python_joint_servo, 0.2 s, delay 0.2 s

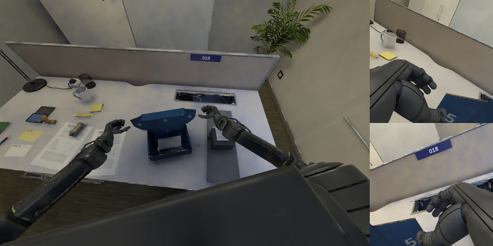R joints -5 48 -25 120 -8 -34 125, 495 -197 952, 54 70 -47, 79 -61 0, 33, tips 13 17 104, 18 62 105, 3 63 105, -10 63 102, -23 65 92. L joints 8 57 -40 117 -13 -30 139, 508 191 950, 48 -74 -47, -84 -55 0, 34, tips 13 -16 104, 18 -62 105, 3 -63 105, -11 -63 102, -23 -65 92. Torso joints 802. Base. Camera 121 -16 1459, 54 -13 -83, -23 -97 0
right.servo_j([-0.087, 0.843, -0.433, 2.102, -0.143, -0.589, 2.184])
right.gripper.move(0.033)
right.move_thumb(0.013, 0.017, 0.104)
right.move_index(0.018, 0.062, 0.105)
right.move_middle(0.003, 0.063, 0.105)
right.move_ring(-0.010, 0.063, 0.102)
right.move_little(-0.023, 0.065, 0.092)
left.servo_j([0.136, 0.990, -0.695, 2.035, -0.220, -0.524, 2.428])
left.gripper.move(0.034)
left.move_thumb(0.013, -0.016, 0.104)
left.move_index(0.018, -0.062, 0.105)
left.move_middle(0.003, -0.063, 0.105)
left.move_ring(-0.011, -0.063, 0.102)
left.move_little(-0.023, -0.065, 0.092)
torso.move(0.802)
base.move(0.000, 0.000, 0.000)

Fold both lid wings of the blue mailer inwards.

right.servo_j([-0.032, 0.785, -0.480, 2.050, -0.152, -0.592, 2.156])
right.move_thumb(0.013, 0.018, 0.104)
right.move_index(0.018, 0.061, 0.105)
right.move_middle(0.003, 0.061, 0.105)
right.move_ring(-0.010, 0.062, 0.102)
right.move_little(-0.023, 0.064, 0.092)
left.servo_j([0.175, 0.926, -0.730, 1.987, -0.226, -0.533, 2.398])
left.gripper.move(0.033)
left.move_thumb(0.013, -0.018, 0.104)
left.move_index(0.018, -0.061, 0.105)
left.move_middle(0.003, -0.061, 0.105)
left.move_ring(-0.011, -0.062, 0.102)
left.move_little(-0.023, -0.063, 0.092)
